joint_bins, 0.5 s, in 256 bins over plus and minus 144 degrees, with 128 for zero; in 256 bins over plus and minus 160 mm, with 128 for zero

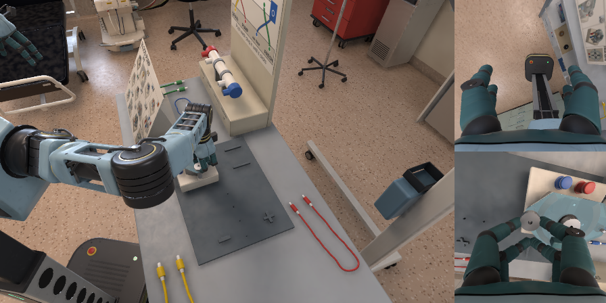R joints 45 118 -66 118 -79 66 139, 285 -510 120, 0 1 -100, 74 67 1, 21, tips 18 -18 131, 19 19 131, -19 5 127, -19 -5 127. L joints 105 35 -73 94 -75 115 -26, 446 138 356, 0 0 -100, 0 -100 0, 112, tips 19 66 131, 19 -66 131, -19 -66 131, -19 66 131. Torso joints 737. Base. Camera -233 -677 848, 62 10 -78, 16 -99 0

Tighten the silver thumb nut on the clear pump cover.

127 129 128 128 129 127 135 15 128 128 128 128 128 128 128 128 128 128 128 128 128 128 128 128 128 128 128 255 128 128 128 128 128 128 128 128 128 128 128 128 128 128 128 128
